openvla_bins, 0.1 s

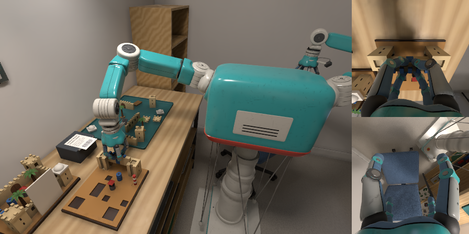R 674 -201 1009, -1 84 54, -96 -16 22, 126, tips 0 -73 123, 72 0 123, 0 72 123, -72 0 123. L -228 152 742, 1 85 53, 88 -26 40, 14, tips 0 13 123, 14 0 122, 0 -15 123, -15 0 123. Base. Camera 632, 1 -84 -54

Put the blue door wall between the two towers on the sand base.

128 128 128 128 128 128 255 128 128 128 128 128 128 128 128 128 128 128 128 128 133 131 128 128 128 1 128 128 128 129 128 128 128 128 128 128 128 128 128 128 128
